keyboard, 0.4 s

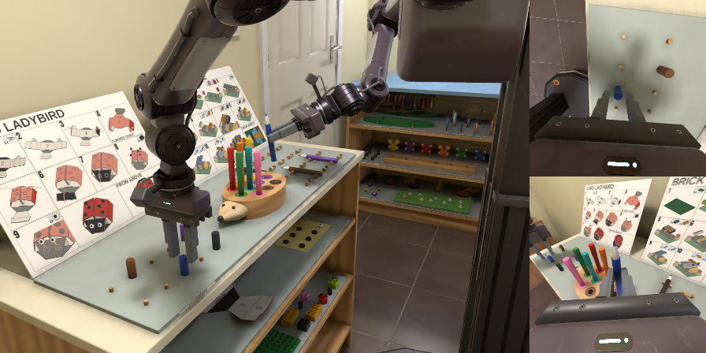R 8 313 1072, -91 36 -19, -21 1 98, 13. L -160 414 700, 0 100 0, -87 0 49, 30. Base. Camera 468, -1 36 93, 100 3 0

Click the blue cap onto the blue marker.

R> a27 f19 s47 k2 q3 j7 x13 L> f19 s1 x30
